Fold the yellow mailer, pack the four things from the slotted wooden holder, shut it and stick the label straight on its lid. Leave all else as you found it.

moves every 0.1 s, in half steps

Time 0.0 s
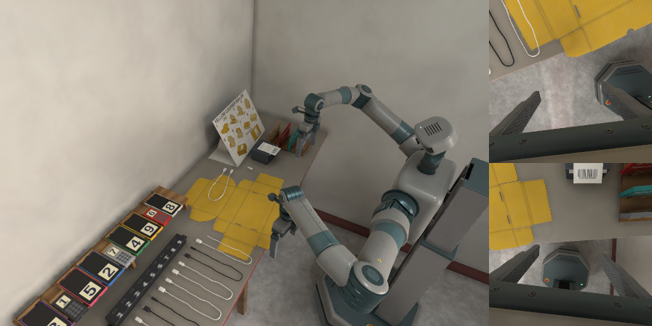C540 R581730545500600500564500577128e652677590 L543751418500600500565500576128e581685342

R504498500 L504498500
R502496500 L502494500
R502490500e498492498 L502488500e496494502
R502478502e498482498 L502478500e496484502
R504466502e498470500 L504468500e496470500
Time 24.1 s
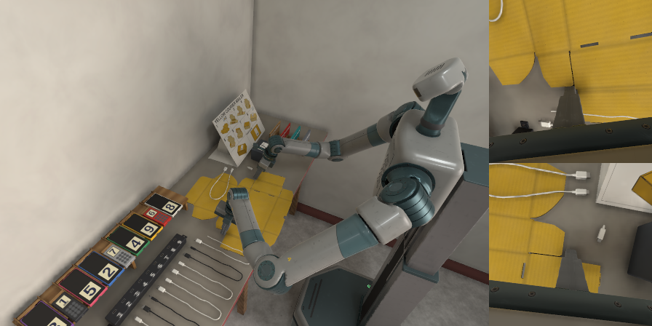C540 R521776543468594513539500592000e624732548 L483776452476597510589526462000e528711364

R531502534 L532504536
L518502519
R506500508
hold
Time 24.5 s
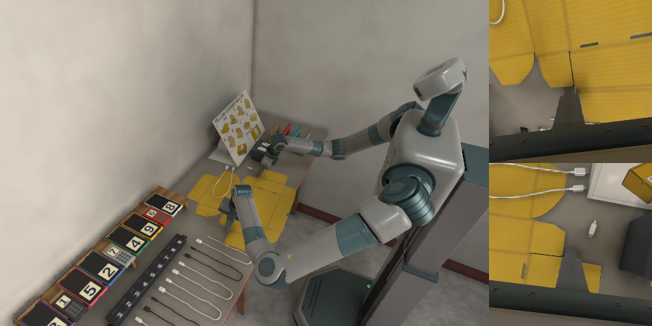C540 R524776546469594513539500592000e627732550 L486776455476597510589526462000e528712367

hold
hold
hold
hold
hold
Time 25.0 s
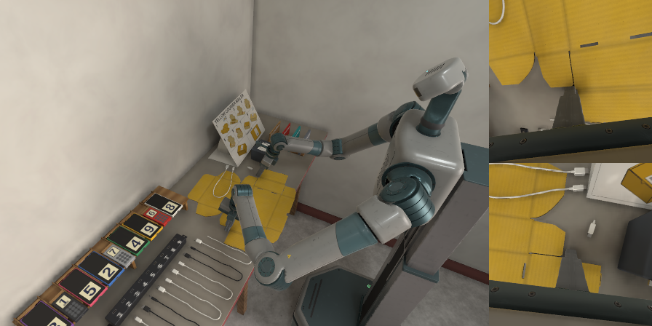C540 R524776546469594513539500592000e627731550 L486776456476597510589526462000e528712368

R522500492 L521502491
R541500484 L540502482
R559500474 L559502474
R564496471 L567498471
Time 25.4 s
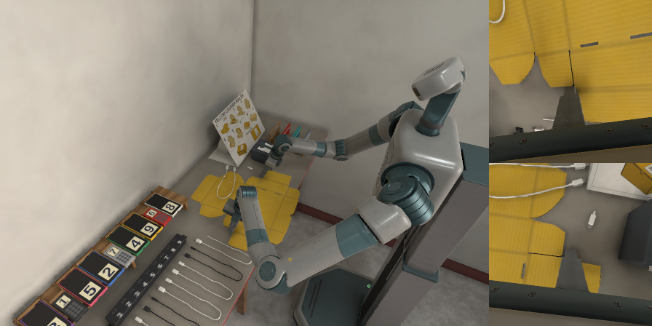C540 R530776544468594514539500592000e632733551 L492776453476597510589526462000e529713364

R544468481 L546470477
R519440498 L517442486
R499442506 L497442497
L494468499
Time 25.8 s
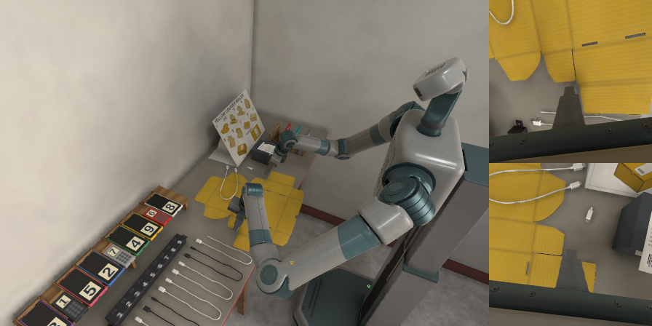C540 R534768543468594513539500592000e634733553 L496768451476597510589526462000e529712361

hold
R502496499
hold
hold
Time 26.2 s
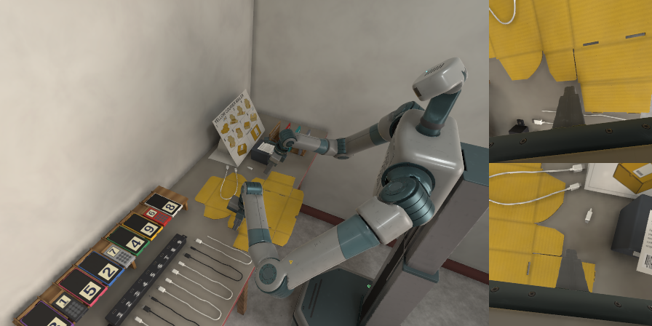C540 R534767543469594513539500592000e633732553 L495768451477597510589526462000e529711361

hold
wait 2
R500498497
hold
hold
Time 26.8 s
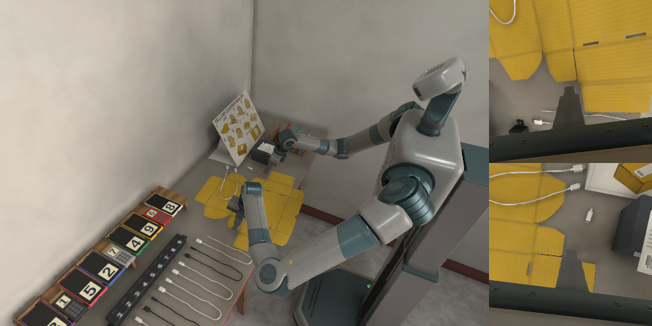C540 R534768542469594513539500592000e633732553 L495768451477597510589525462000e529711361

hold
R522492482486502509540 L499496514502486499522
R542486463473502514500 L493494529506472498500
R560482450464504519500 L492492543507460496500
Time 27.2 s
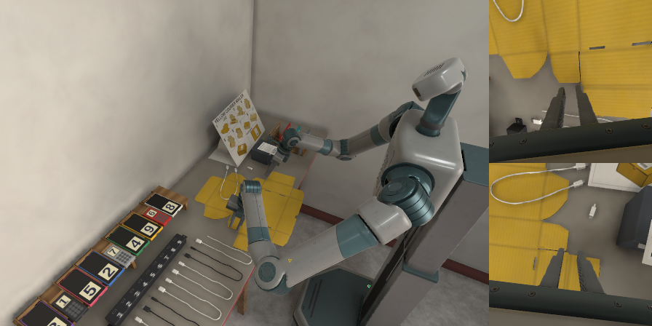C540 R537766539464593505540510591040e637734553 L494768454477597510592525471022e529712364

R562480446461504522500 L491492546509458495500
R561478445460504520500 L490492547509456495500
R561478445460504520500 L489492546509458495500
R561478445460504520500 L489494546509458495500
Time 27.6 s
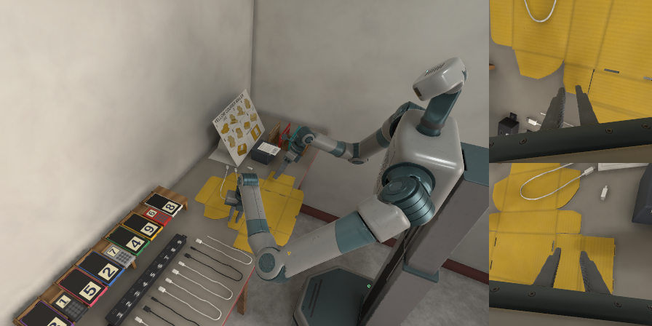C540 R548763529453587485539536585040e654738551 L492766462478597509597523497022e529715373

R561478445460504520500 L490494545509458495500
R562480443461504522500 L490494545510458497500
R561484442461502522500 L490492545509458498500
R561490436459502523500 L490492545507458496500
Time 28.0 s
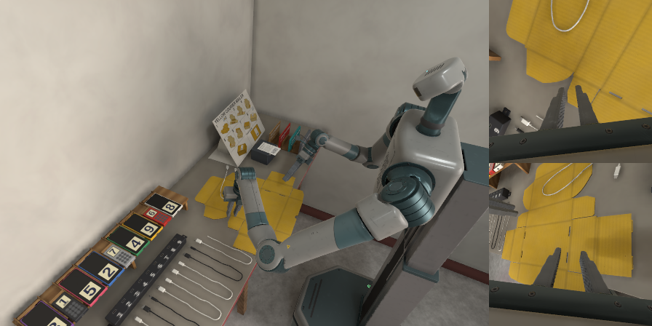C540 R558760520442575467535559573040e673742546 L490766470478597508595520523022e530717383

R561494436458502522500 L489492546509458495500
R562498433458504522500 L489492546509458495500
R562502433460504520500 L489492543510456497500
R564506429461504522500 L489492543510456497500
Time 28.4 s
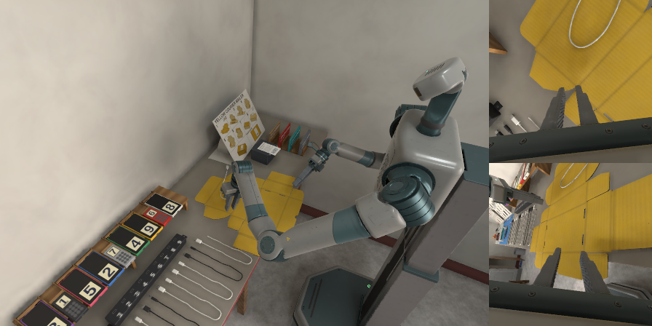C540 R569760509433557452527579555040e694743537 L488765478479597508587515547022e531717393

R564508429461504522500 L489492543510458497500
R564510429461504522500 L489492546509458495500
R562510431460504520500e586488416 L489494546507458496500
R556516433460504520500 L489494546507458496500
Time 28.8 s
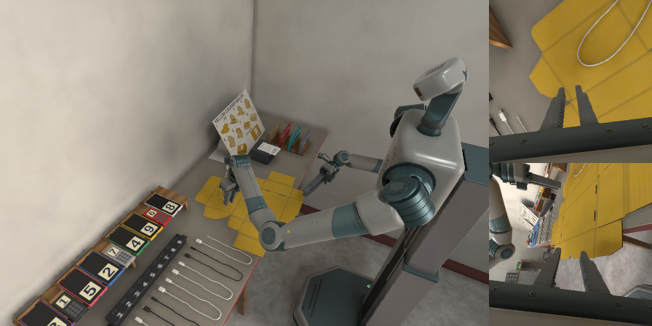C540 R580762497426535442518592534040e712741524 L486764486480598508572509568022e533717403

R549524436460504520500 L490494545507458496500
R532542448461504522500 L489492543510458497500
R514558457461504522500 L489492543510458497500
R490564469464504519500 L489498543510460497500
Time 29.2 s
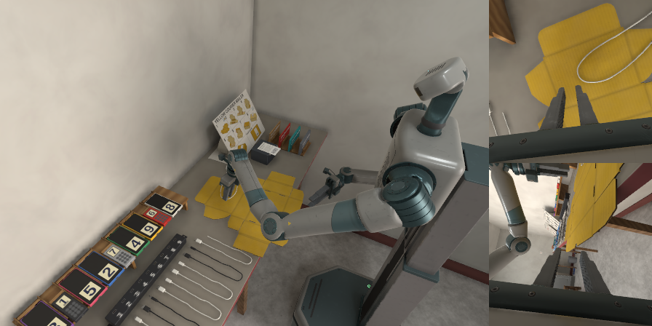C540 R585770488422511439506599511040e717742508 L484763494481598508553504585022e535716413

R471558480470504517500 L489506543507462496500
R445538499480502511500 L489532540506472498500
R425520516 L488554536504482499500
R411504527 L492564525
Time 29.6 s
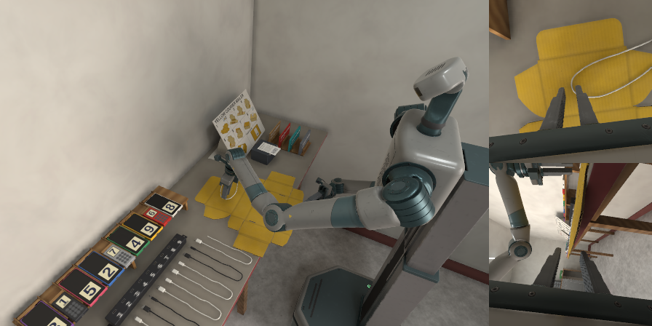C540 R575776489421499439499600499040e706748501 L482769501482598508539500592022e537714422

R412500529 L496558514
R438498520 L498538504
hold
R493498501
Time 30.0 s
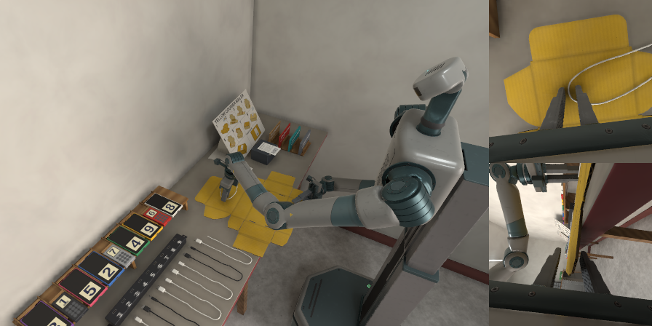C540 R565776492421499439500600499040e695752505 L481775502481598508539500592022e539714425

hold
R500498500
hold
R502498499500500500460 L503504497500500500478
hold
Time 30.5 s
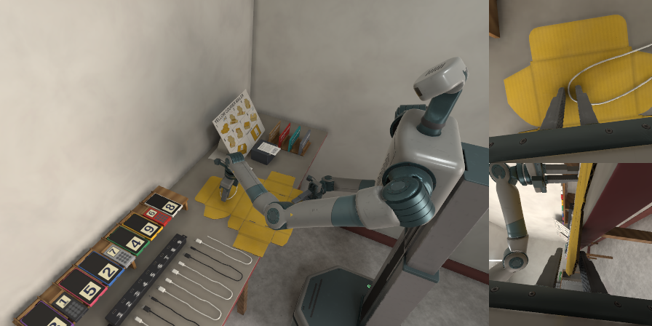C540 R565776492421500439500600499019e695752505 L481775502481598508539500592011e539715425

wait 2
R499498498500500500500
hold
L503490497
L504468499e487488497
